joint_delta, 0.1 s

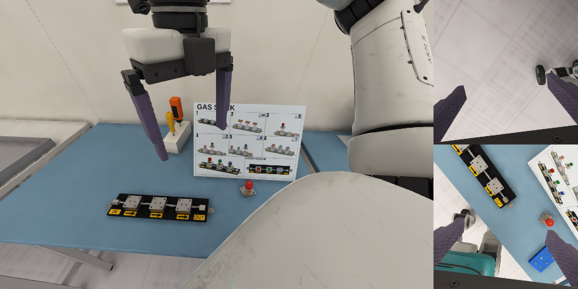R joints 140 44 -101 112 -48 98 -112, 331 -172 1195, 0 0 -100, 0 -100 0, 128. L joints 11 129 -2 91 129 -98 0, 329 501 1210, 0 0 -100, 0 -100 0, 128. Torso joints 393. Base. Head -41 41. Camera 134 -56 1370, 56 -50 -66, -66 -75 0

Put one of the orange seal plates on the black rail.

R504503502505504501504500 L512499495505499497501500 B512500504 E500500
